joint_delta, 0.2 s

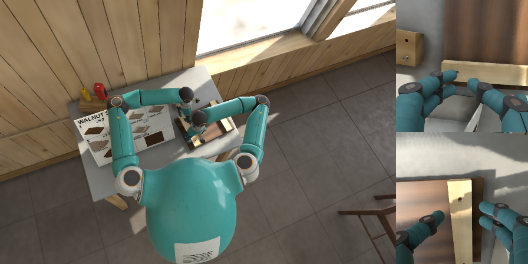R joints 103 53 -69 135 86 -91 -6, 340 -72 67, 3 2 -100, -35 94 1, 48, tips 0 -33 146, 12 32 146, -12 32 147. L joints 117 37 -77 100 -88 87 -70, 451 -32 88, 1 -1 -100, -93 -36 -1, 14, tips 0 16 145, 12 -15 147, -12 -15 146. Torso joints 373. Base. Camera -142 99 1359, 36 -14 -92, -14 -99 9

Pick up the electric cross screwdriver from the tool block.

R499500499499499501499500t500500500i500500500m500500500 L499500499500499499500501t500500500i500500500m500500500 B500500500
